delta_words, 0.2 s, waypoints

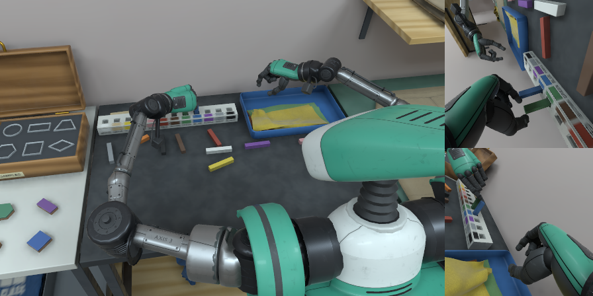R 145 689 949, -41 88 24, -77 -48 43, 17, tips 15 24 124, 15 69 126, 6 43 74, -10 40 66, -21 39 59. L -115 697 888, -11 50 86, -99 2 -13, 14, tips 15 -27 124, 16 -67 125, 7 -43 74, -10 -40 66, -21 -39 59. Base. Camera 1593, 1 72 70, 100 -1 0

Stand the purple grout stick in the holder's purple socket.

R up 1t501501499i500501500m500500500r500500500l500500500 L up 5 near 10 open 1t500500501i500500501m500500500r500500500l500500500 B500500500
